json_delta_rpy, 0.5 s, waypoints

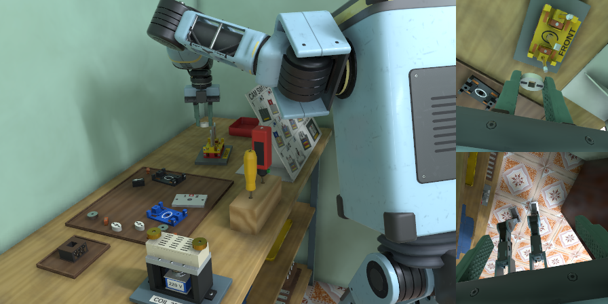R 330 -157 301, 0 0 -100, 0 -100 0, 110. L 522 411 146, -1 0 -100, -21 -98 0, 30. Base. Camera -723 545 572, 91 -15 -39, -18 -98 -4

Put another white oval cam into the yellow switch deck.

{"right": {"position": {"x": 0.0, "y": 0.1, "z": 0.0}}, "left": {"position": {"x": 39.9, "y": -32.2, "z": -7.1}, "rotation": {"roll": 0.1, "pitch": -0.4, "yaw": -6.7}, "grip": 0.25}}
